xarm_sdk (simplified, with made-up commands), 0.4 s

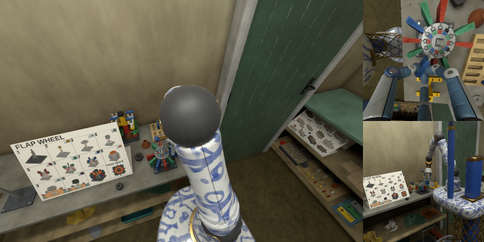R 402 47 134, -2 14 -99, 90 -43 -8, 8, tips 0 -16 146, 7 7 143, -7 7 143. Base. Camera 17 127 748, 67 -21 -72, -30 -96 0
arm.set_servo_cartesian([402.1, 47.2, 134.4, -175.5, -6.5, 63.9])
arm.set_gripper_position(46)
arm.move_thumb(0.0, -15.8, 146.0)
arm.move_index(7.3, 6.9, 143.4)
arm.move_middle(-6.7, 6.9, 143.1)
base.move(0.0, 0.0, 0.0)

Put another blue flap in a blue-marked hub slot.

arm.set_servo_cartesian([401.7, 47.6, 117.4, -175.5, -6.5, 63.9])
arm.set_gripper_position(0)
arm.move_thumb(0.0, -5.8, 141.0)
arm.move_index(2.0, 0.8, 139.6)
arm.move_middle(-1.6, 0.9, 139.1)
